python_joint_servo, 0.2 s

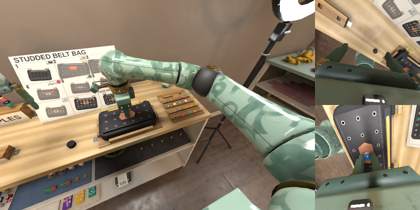R joints 96 13 -79 83 124 -121 20, 536 -27 924, 1 1 -100, 100 0 1, 20. L joints 104 47 -73 84 143 -139 111, 562 309 1021, 0 0 -100, 35 -94 0, 110. Torso joints 245. Base. Camera 182 -30 1282, 67 -27 -70, -37 -93 0
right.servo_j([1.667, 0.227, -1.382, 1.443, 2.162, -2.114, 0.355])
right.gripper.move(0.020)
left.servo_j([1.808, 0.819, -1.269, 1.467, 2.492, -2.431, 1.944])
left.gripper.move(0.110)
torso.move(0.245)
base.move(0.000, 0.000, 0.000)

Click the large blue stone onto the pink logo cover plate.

right.servo_j([1.671, 0.226, -1.384, 1.443, 2.170, -2.115, 0.356])
right.gripper.move(0.010)
left.servo_j([1.810, 0.819, -1.270, 1.466, 2.493, -2.432, 1.944])
